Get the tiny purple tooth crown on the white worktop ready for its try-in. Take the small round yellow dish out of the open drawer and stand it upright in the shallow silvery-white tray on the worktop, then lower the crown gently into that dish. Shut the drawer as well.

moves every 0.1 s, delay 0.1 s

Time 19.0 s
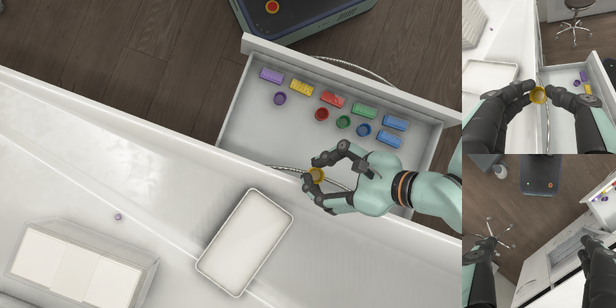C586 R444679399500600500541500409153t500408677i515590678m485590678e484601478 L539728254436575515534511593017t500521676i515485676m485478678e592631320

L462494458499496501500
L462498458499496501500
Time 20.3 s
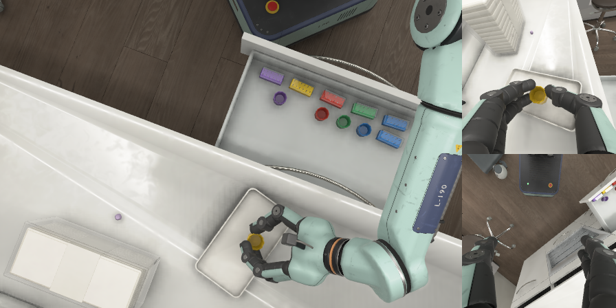C586 R444679399500600500541500409153t500408677i515590678m485590678e484601478 L514729226433574506525514596017t500521676i515485676m485478678e576652306

L496507502
L492515503
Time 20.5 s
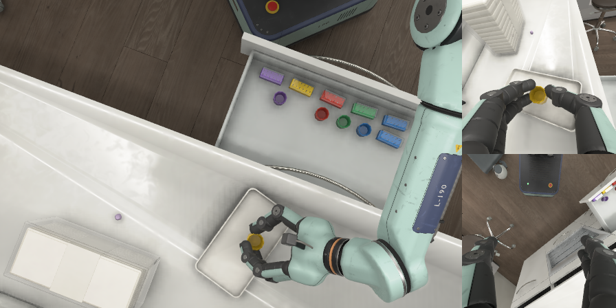C586 R444679399500600500541500409153t500408677i515590678m485590678e484601478 L513730227433574506525515596017t500521676i515485676m485478678e576653306

L492518503
L495515502
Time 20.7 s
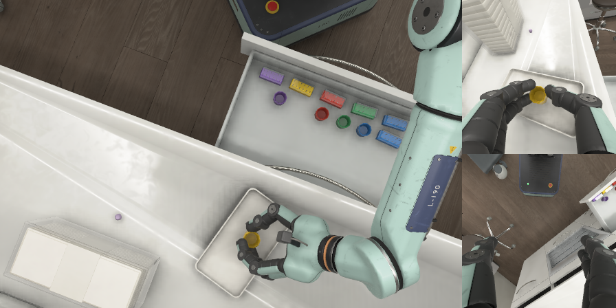C586 R444679399500600500541500409153t500408677i515590678m485590678e484601478 L511734227433574506525514596017t500521676i515485676m485478678e575654306

L498511501
L500508500
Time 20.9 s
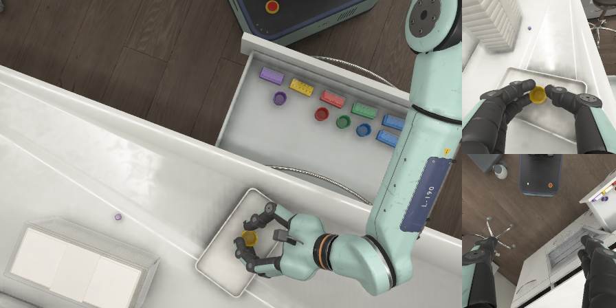C586 R444679399500600500541500409153t500408677i515590678m485590678e484601478 L511737228433574506525514596017t500521676i515485676m485478678e575655305

L500504500
Lm500509497
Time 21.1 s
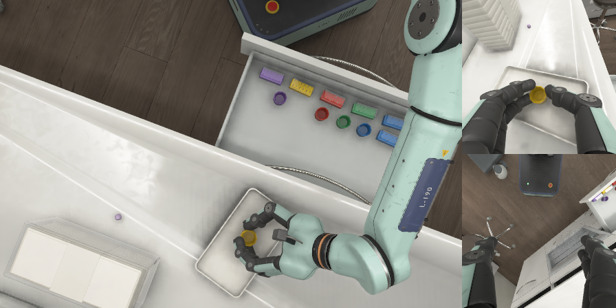C586 R444679399500600500541500409153t500408677i515590678m485590678e484601478 L511737227433574506525515596017t500521676i515485676m485478678e575656305

hold
L500501500
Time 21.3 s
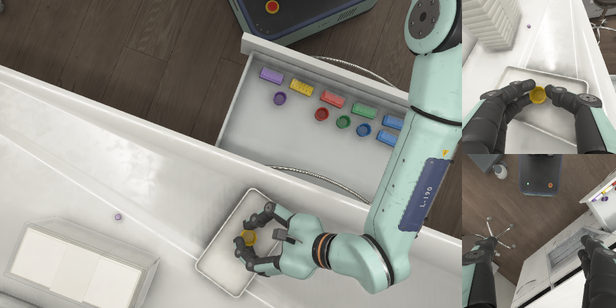C586 R444679399500600500541500409153t500408677i515590678m485590678e484601478 L511737228433574506525515596017t500521676i515485676m485478678e575655305

Lt500496499m500507498
Lt500499500m500502500
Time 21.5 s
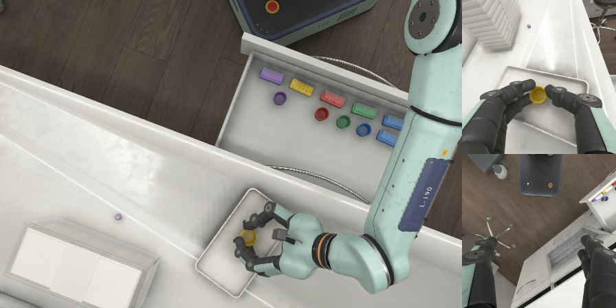C586 R444679399500600500541500409153t500408677i515590678m485590678e484601478 L511737228433574506525515596017t500521676i515485676m485478678e575655305

Lt500501500m500499500
Li500499500
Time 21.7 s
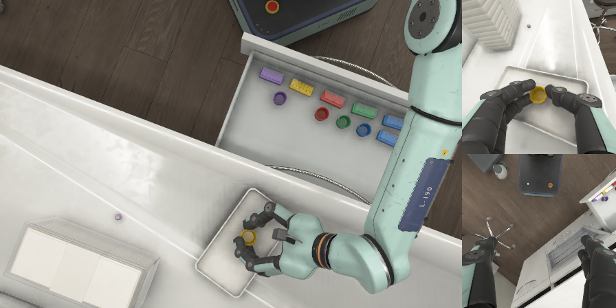C586 R444679399500600500541500409153t500408677i515590678m485590678e484601478 L511737228433574506525515596019t500522676i515485676m485477678e575656305

Li500498500m500499500
Lt500501500i500498500m500499500
Lt500503500i500496500m500497500
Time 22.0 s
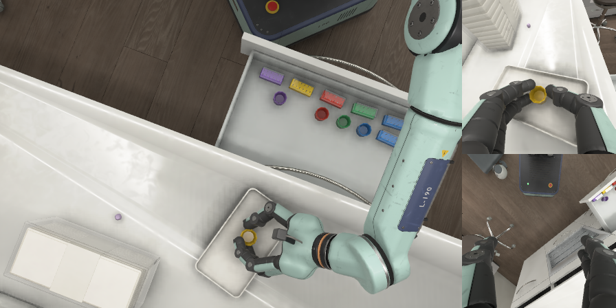C586 R444679399500600500541500409153t500408677i515590678m485590678e484601478 L511738228433574506525514596021t500523676i515483676m485476678e575656305

Lt500508500i500491501m500493500
Lt500510500i500486502m500491500
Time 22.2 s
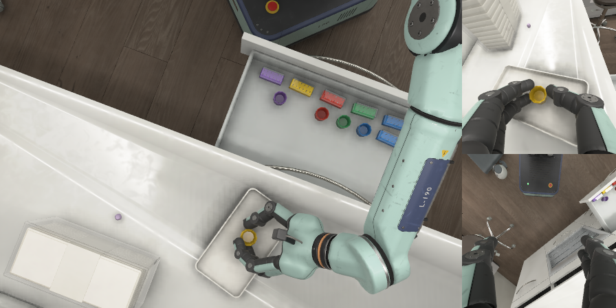C586 R444679399500600500541500409153t500408677i515590678m485590678e484601478 L511738227433574506525514596027t500526676i515480676m485473678e575656305

Lt500508500i500488502
Lt500505500i500492501
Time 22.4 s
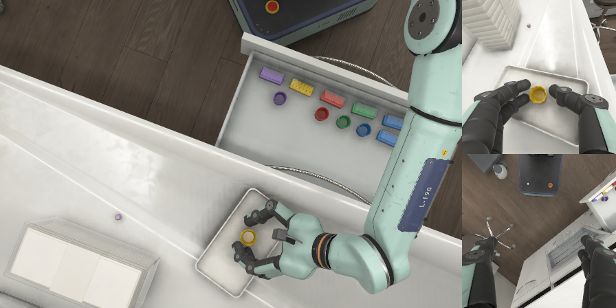C586 R444679399500600500541500409153t500408677i515590678m485590678e484601478 L511737227433574506525514596042t500533676i515470678m485467678e575656305

hold
Li500498500
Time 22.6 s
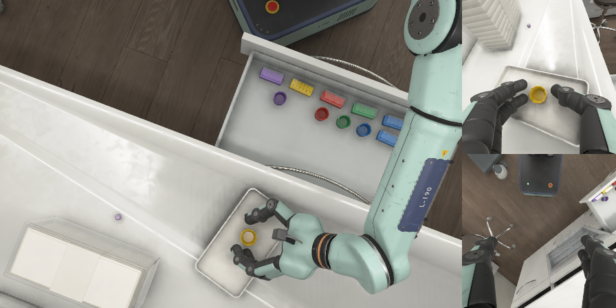C586 R444679399500600500541500409153t500408677i515590678m485590678e484601478 L511737227433574506525514596045t500535676i515467678m485466678e575656305

hold
hold
L506491500
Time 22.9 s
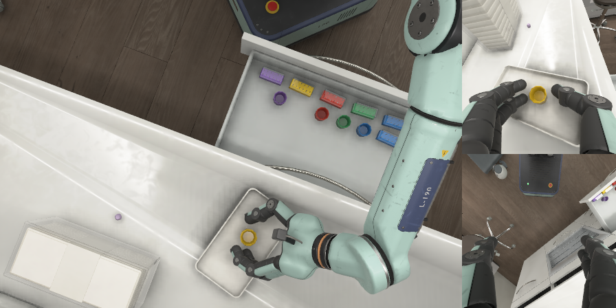C586 R444679399500600500541500409153t500408677i515590678m485590678e484601478 L511737227433574506525514596046t500535676i515467678m485466678e575656305

L508483500
L496477502499497499500
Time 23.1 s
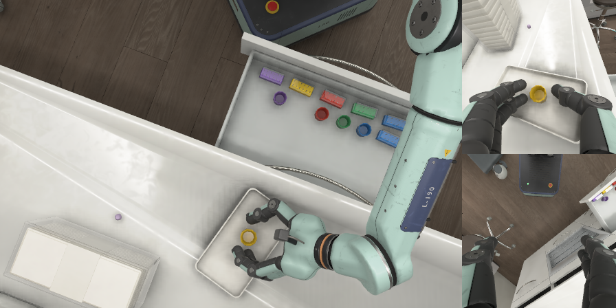C586 R444679399500600500541500409153t500408677i515590678m485590678e484601478 L513734227433574506524515596046t500535676i515467678m485466678e576654306

L477478505497494498500
L459481510496492498500
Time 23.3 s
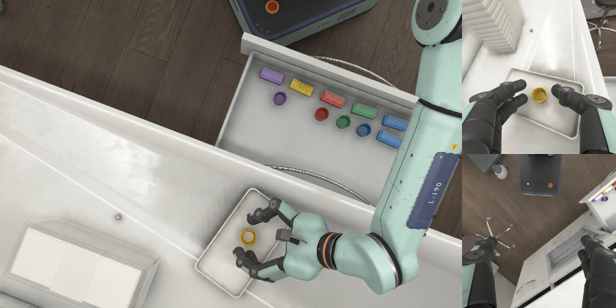C586 R444679399500600500541500409153t500408677i515590678m485590678e484601478 L508729228434575502521516597046t500535676i515467678m485466678e575647308

L450487515495491499500
L449493517494491500500e488472516
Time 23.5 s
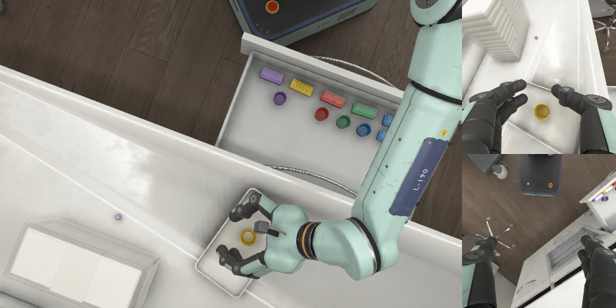C586 R444679399500600500541500409153t500408677i515590678m485590678e484601478 L495726232435575493513520597046t500535676i515467678m485466678e571640312

L452497516494491501500
L454499514493491503500
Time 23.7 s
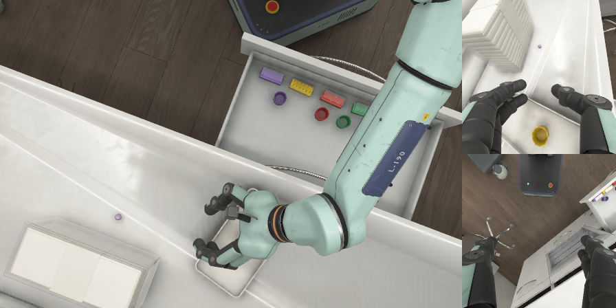C586 R444679399500600500541500409153t500408677i515590678m485590678e484601478 L485726235434574485506525597046t500535676i515467678m485466678e569636315

L456501513491491505500
L458503512491491507500
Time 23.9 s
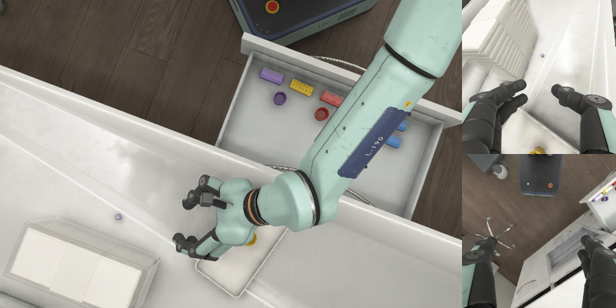C586 R444679399500600500541500409153t500408677i515590678m485590678e484601478 L478726237433571479501529596046t500535676i515467678m485466678e567633316

L460504510491492508500
L466505507492494508500
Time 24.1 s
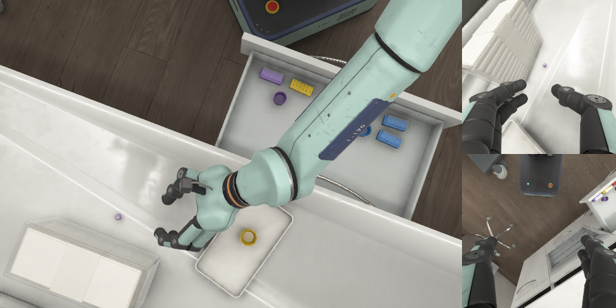C586 R444679399500600500541500409153t500408677i515590678m485590678e484601478 L469727239431566470493535593046t500535676i515467678m485466678e567634316

L473505505493496508500
L476505504494496507500
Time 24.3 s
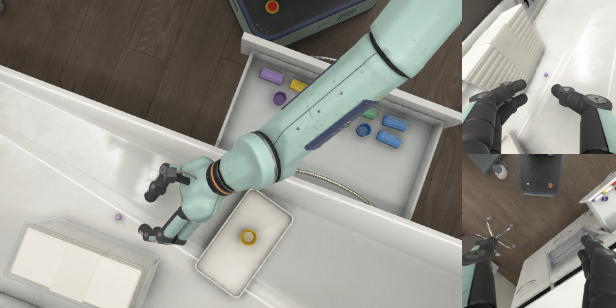C586 R444679399500600500541500409153t500408677i515590678m485590678e484601478 L463728240429560465488539591046t500535676i515467678m485466678e570639313

L476506503494496508500
L474507503493497509500
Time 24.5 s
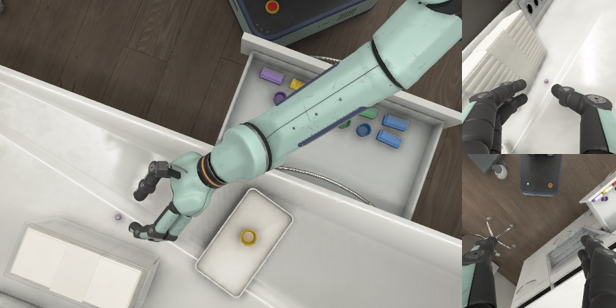C586 R444679399500600500541500409153t500408677i515590678m485590678e484601478 L456729241426554459482543589046t500535676i515467678m485466678e574646309

L476508500493497509500e516556479
L481506499494497509500e509547485
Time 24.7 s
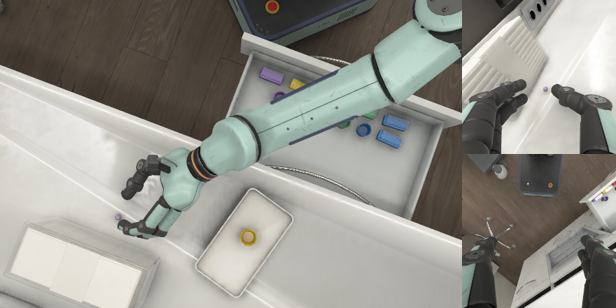C586 R444679399500600500541500409153t500408677i515590678m485590678e484601478 L452730241425549456479545587046t500535676i515467678m485466678e577657305

L486505500496498507500e505536490
L493503500
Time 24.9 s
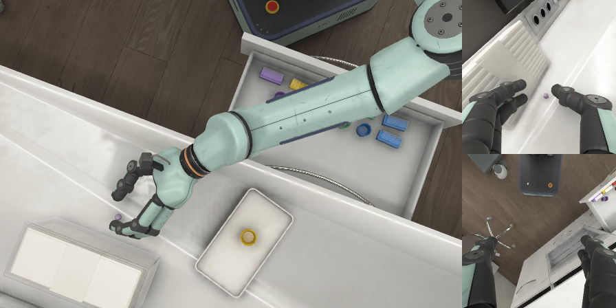C586 R444679399500600500541500409153t500408677i515590678m485590678e484601478 L449731241423543453475547585046t500535676i515467678m485466678e578665303

L498501500
hold
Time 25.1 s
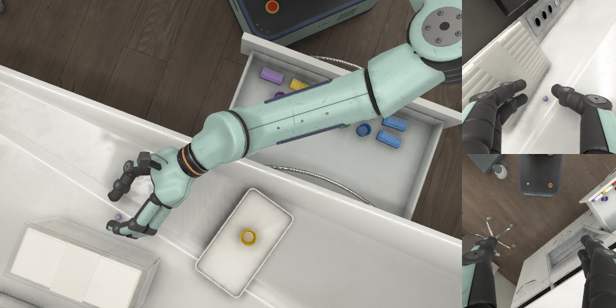C586 R444679399500600500541500409153t500408677i515590678m485590678e484601478 L448731240423543453475547585046t500535676i515467678m485466678e578666302

hold
hold
L496504498t500498500i500502500m500502500
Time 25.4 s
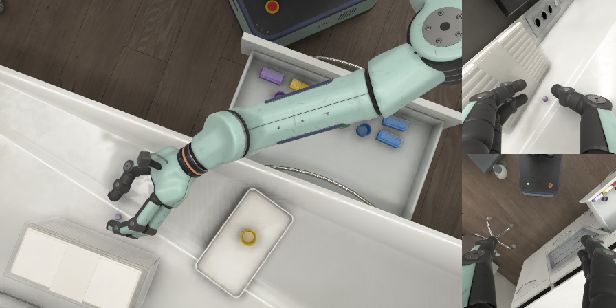C586 R444679399500600500541500409153t500408677i515590678m485590678e484601478 L448732241423543453475547585046t500535676i515467678m485466678e578666302

L493507496t500495500i500505500m500506500
L493511496t500492500i500509500m500509500
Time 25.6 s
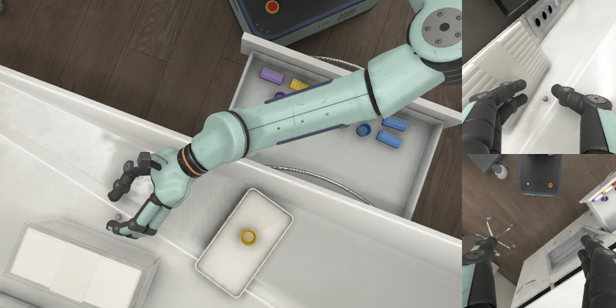C586 R444679399500600500541500409153t500408677i515590678m485590678e484601478 L448733240423543453475547585044t500534676i515468678m485467678e577668302

L494512497t500490500i500511500m500511500
L497512498t500497500i500502500m500503500
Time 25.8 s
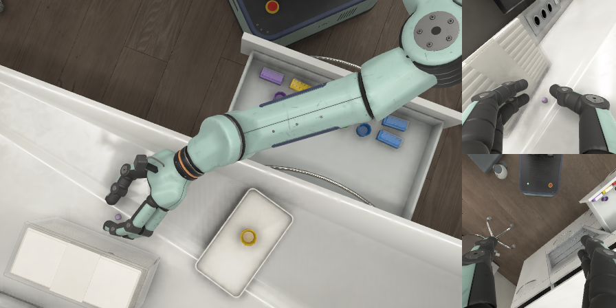C586 R444679399500600500541500409153t500408677i515590678m485590678e484601478 L446736239423543453475547585029t500527676i515475678m485475678e575670301

L498510499t500488496i500509497m500509497
L499508500t500499500i500502500m500502500
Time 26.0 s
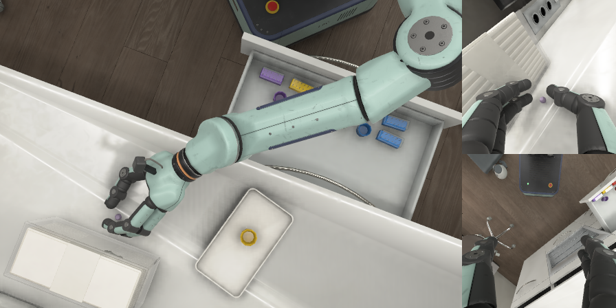C586 R444679399500600500541500409153t500408677i515590678m485590678e484601478 L445738239423543453475547585023t500523675i515477677m485478677e575672301

L500506500t500499500i500501500m500502500
L500504500t500491497i500508498m500508498
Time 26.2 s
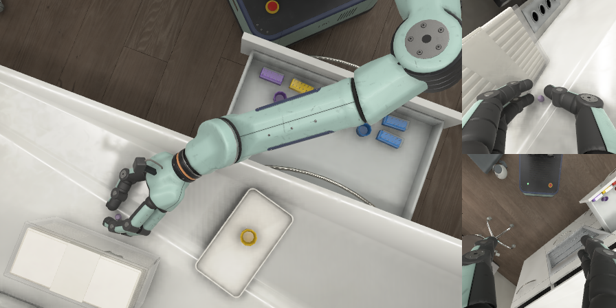C586 R444679399500600500541500409153t500408677i515590678m485590678e484601478 L445739239423543453475547585019t500521675i515480677m485480677e575674301

L500503500t500500502i500500501m500500501
L500503500t500497499i500503499m500504499
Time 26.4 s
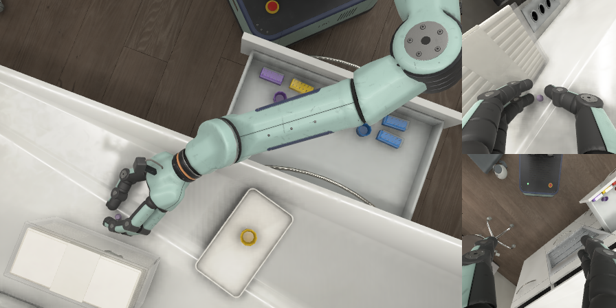C586 R444679399500600500541500409153t500408677i515590678m485590678e484601478 L445740239423543453475547585011t500517674i515483676m485483676e575674300

Lt500505503i500496502m500496502
Lt500506502m500497501
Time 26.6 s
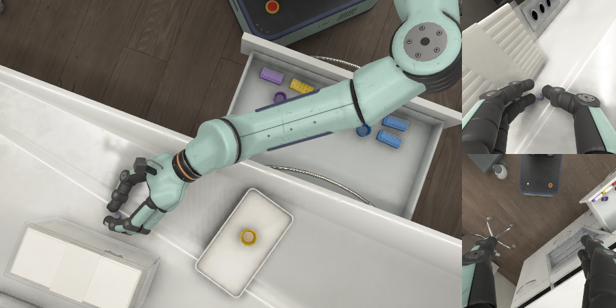C586 R444679399500600500541500409153t500408677i515590678m485590678e484601478 L445740239423542453475547585012t500517674i515482677m485483677e575675300

Lt500508503
L500502501500500500500t500508503
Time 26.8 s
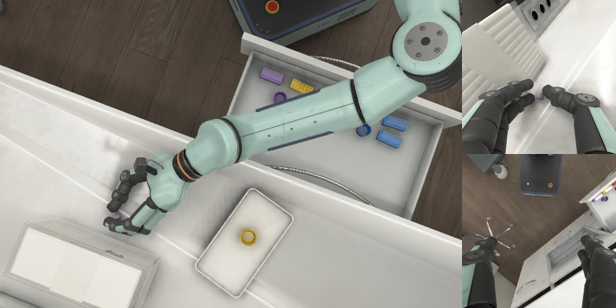C586 R444679399500600500541500409153t500408677i515590678m485590678e484601478 L445740239423542453474547584016t500518675i515480678m485480678e575675300

Lt500508503
Lt500503502i500502500m500502500
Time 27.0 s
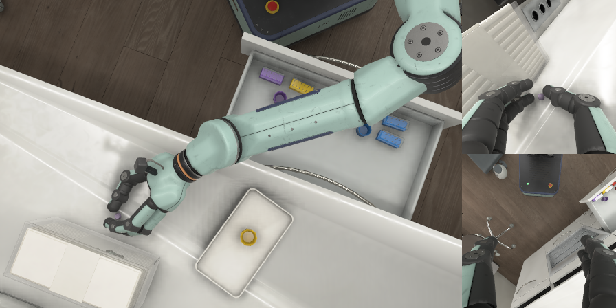C586 R444679399500600500541500409153t500408677i515590678m485590678e484601478 L446740238423542453474547584017t500519676i515480678m485480678e575675300

Lt500498501i500505500m500505500
Lt500497501i500505500m500505500
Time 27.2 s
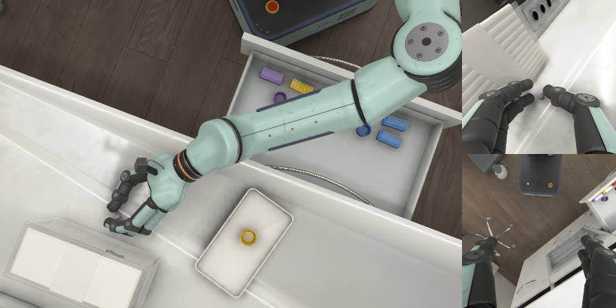C586 R444679399500600500541500409153t500408677i515590678m485590678e484601478 L445740239423542453474547584013t500517676i515481678m485482678e575675300

Lt500497501i500505500m500505500
Lt500496501i500505500m500505500
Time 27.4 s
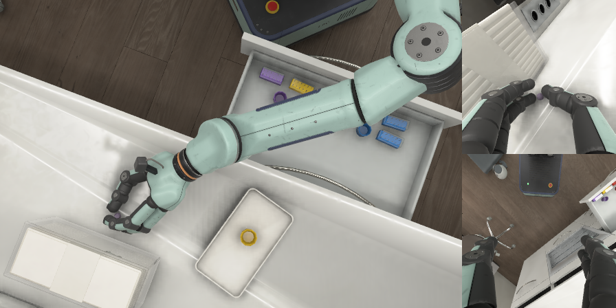C586 R444679399500600500541500409153t500408677i515590678m485590678e484601478 L445740239422542453475547585008t500515676i515485678m485485678e575675300

L500501499t500496500i500505500m500505500
Lt500501500i500506500m500501500
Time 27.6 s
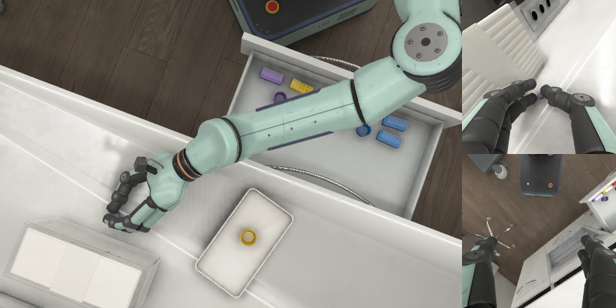C586 R444679399500600500541500409153t500408677i515590678m485590678e484601478 L445740239422542453475547585004t500513677i515488678m485486679e575675300

Lt500501500i500506500m500500499
Lt500497499i500501499m500504498
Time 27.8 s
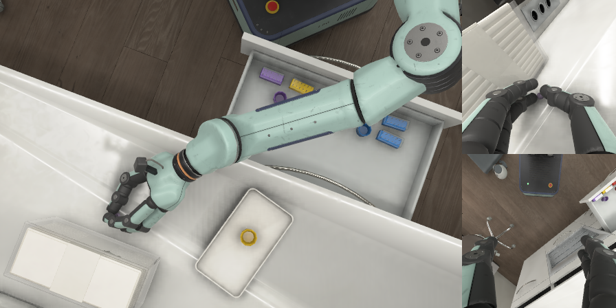C586 R444679399500600500541500409153t500408677i515590678m485590678e484601478 L445740239423542453475547584003t500514677i515491678m485485679e575675300

hold
Lm500504499
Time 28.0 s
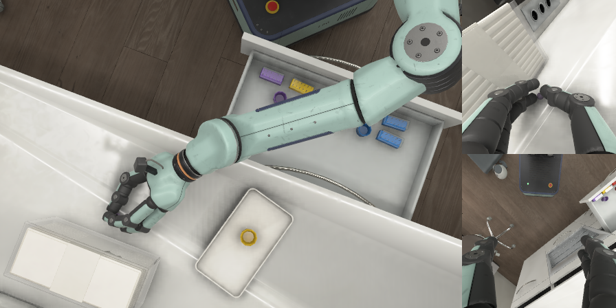C586 R444679399500600500541500409153t500408677i515590678m485590678e484601478 L445740239423542453475547584001t500512677i515491677m485485678e575675300

hold
hold
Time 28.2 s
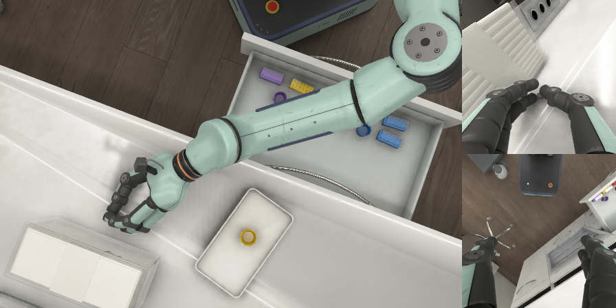C586 R444679399500600500541500409153t500408677i515590678m485590678e484601478 L445740239423542453475547584002t500512677i515490677m485485679e575675300

L500495500
L501490500
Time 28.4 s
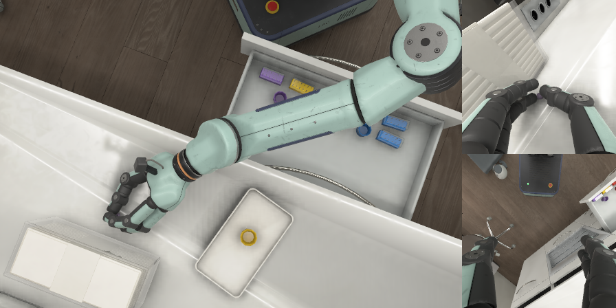C586 R444679399500600500541500409153t500408677i515590678m485590678e484601478 L445740239423542453475547584002t500512677i515490677m485486679e575674301

L508486500500499500500
L518484498500498500500
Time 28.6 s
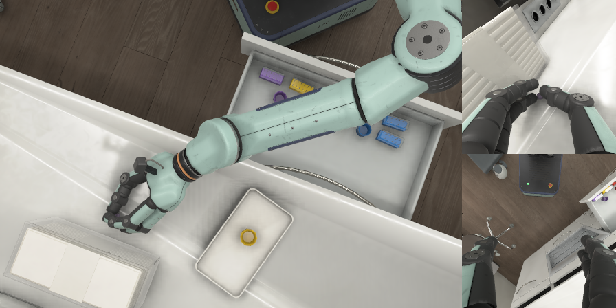C586 R444679399500600500541500409153t500408677i515590678m485590678e484601478 L448736239423542452474547584002t500512677i515490677m485486679e576672301

L531484496500496501500
L541486496500495501500
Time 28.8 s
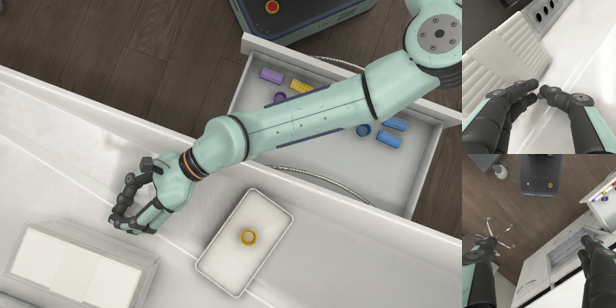C586 R444679399500600500541500409153t500408677i515590678m485590678e484601478 L453734238424542450471547584002t500512677i515490677m485486679e581668302

L548490496500494500500
L549492495500494500500
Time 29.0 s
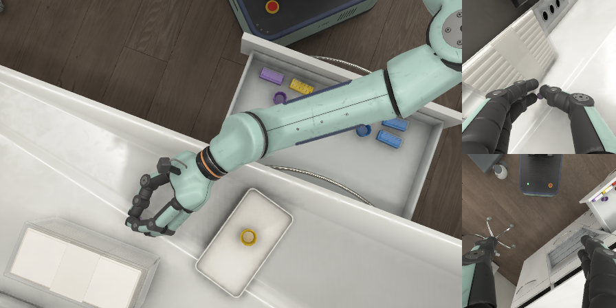C586 R444679399500600500541500409153t500408677i515590678m485590678e484601478 L463731237426542447468547582002t500512677i515490677m485486679e590665304

L549494496500494500500e540494511
L549495496500493500500e538495512
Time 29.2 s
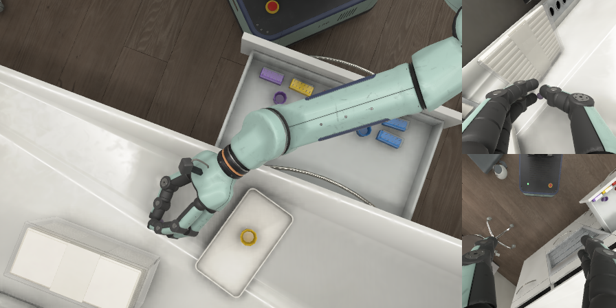C586 R444679399500600500541500409153t500408677i515590678m485590678e484601478 L476730236430542443463547580002t500512677i515490677m485486679e598664306

L549497496500493500500e535494513
L546497496500493500500e532494513
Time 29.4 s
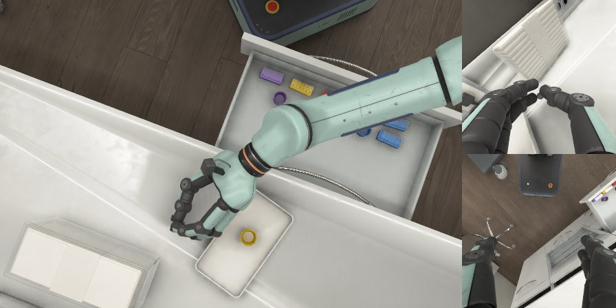C586 R444679399500600500541500409153t500408677i515590678m485590678e484601478 L487729235433542439459547578002t500512677i515490677m485486679e606662309

L540498497500494499500e527495512
L531498498500495500500e520496510
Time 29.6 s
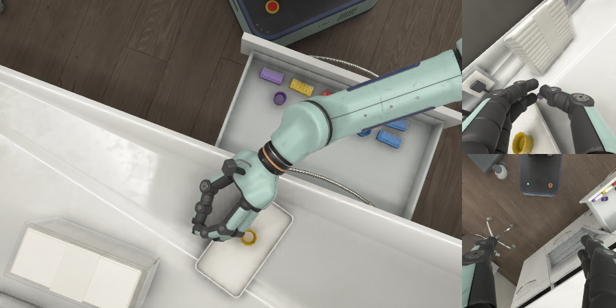C586 R444679399500600500541500409153t500408677i515590678m485590678e484601478 L493729234435543437456547577002t500512677i515490677m485486679e612661311

L522499498500497500500e515498508
L515499499500498500500e509499505
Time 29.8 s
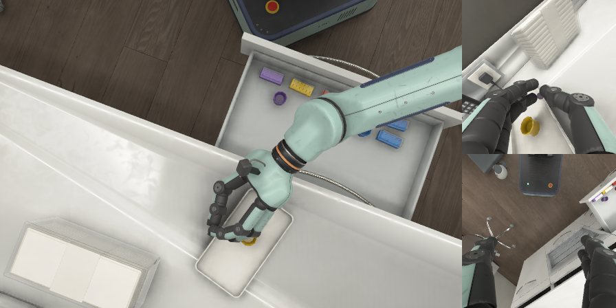C586 R444679399500600500541500409153t500408677i515590678m485590678e484601478 L498728234436542435454547576002t500512677i515490677m485486679e615661313

L508500499
hold
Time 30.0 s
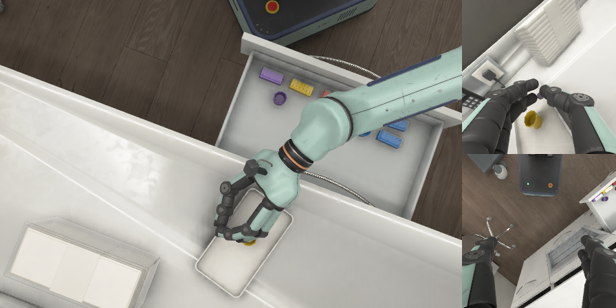C586 R444679399500600500541500409153t500408677i515590678m485590678e484601478 L501728234437542435454547575002t500512677i515490677m485486679e616660314

L500500500
hold
hold
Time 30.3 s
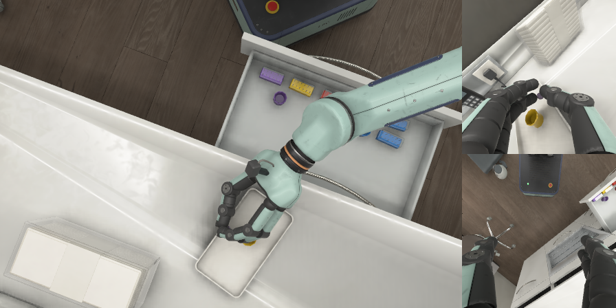C586 R444679399500600500541500409153t500408677i515590678m485590678e484601478 L501728233437542435454547575002t500512677i515490677m485486679e616660314

L510499496
L519499492
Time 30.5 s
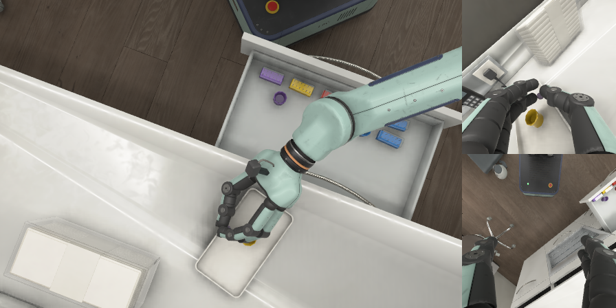C586 R444679399500600500541500409153t500408677i515590678m485590678e484601478 L502728233437543435454547575002t500512677i515490677m485486679e617660314

L523502491
L519506492
